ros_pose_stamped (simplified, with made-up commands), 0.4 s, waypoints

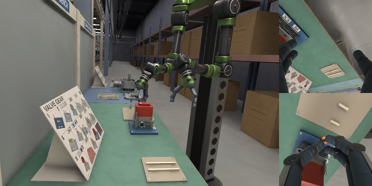R 507 -13 139, 1 0 -100, -98 -19 0, 0, tips 0 -10 145, 12 8 147, -12 4 146. L 396 277 200, 21 4 -98, -49 87 -7, 111, tips 0 65 146, 12 -63 147, -12 -63 147. Base. Camera 1092 1058 437, -46 -87 -19, -89 46 6
right_pose: {position: {x: 0.5071, y: -0.0129, z: 0.1388}, orientation: {x: -0.773, y: 0.635, z: -0.003, w: 0.001}}
right_gripper: {position: 0.0000}
right_thumb: {thumb_x: 0.0000, thumb_y: -0.0103, thumb_z: 0.1455}
right_index: {index_x: 0.0115, index_y: 0.0081, index_z: 0.1469}
right_middle: {middle_x: -0.0115, middle_y: 0.0042, middle_z: 0.1458}
left_pose: {position: {x: 0.3964, y: 0.2770, z: 0.2002}, orientation: {x: -0.254, y: 0.961, z: -0.009, w: 0.107}}
left_gripper: {position: 0.1112}
left_thumb: {thumb_x: 0.0000, thumb_y: 0.0651, thumb_z: 0.1456}
left_index: {index_x: 0.0115, index_y: -0.0629, index_z: 0.1471}
left_middle: {middle_x: -0.0115, middle_y: -0.0633, middle_z: 0.1468}
base: {forward: 0.0000, left: 0.0000, turn_left: 0.000}

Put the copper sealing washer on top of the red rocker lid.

right_pose: {position: {x: 0.5398, y: 0.0956, z: 0.1975}, orientation: {x: -0.831, y: 0.556, z: 0.000, w: 0.001}}
right_thumb: {thumb_x: 0.0000, thumb_y: -0.0078, thumb_z: 0.1446}
right_index: {index_x: 0.0115, index_y: 0.0044, index_z: 0.1453}
right_middle: {middle_x: -0.0115, middle_y: 0.0039, middle_z: 0.1457}
left_pose: {position: {x: 0.3963, y: 0.2770, z: 0.2002}, orientation: {x: -0.254, y: 0.961, z: -0.009, w: 0.108}}
left_thumb: {thumb_x: 0.0000, thumb_y: 0.0646, thumb_z: 0.1456}
left_index: {index_x: 0.0115, index_y: -0.0633, index_z: 0.1470}
left_middle: {middle_x: -0.0115, middle_y: -0.0637, middle_z: 0.1468}
base: {forward: 0.0001, left: 0.0000, turn_left: 0.000}
